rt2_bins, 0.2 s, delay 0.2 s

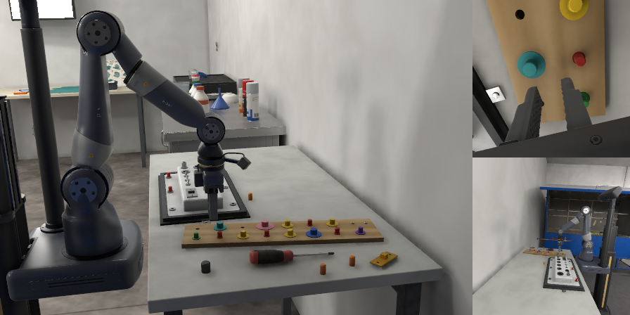R 365 -20 66, -1 1 -100, -2 -100 -1, 24. Base. Camera 237 -1196 531, 16 95 -26, 99 -17 -3

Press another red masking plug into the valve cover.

0 129 123 123 128 128 128 198 128 128 128
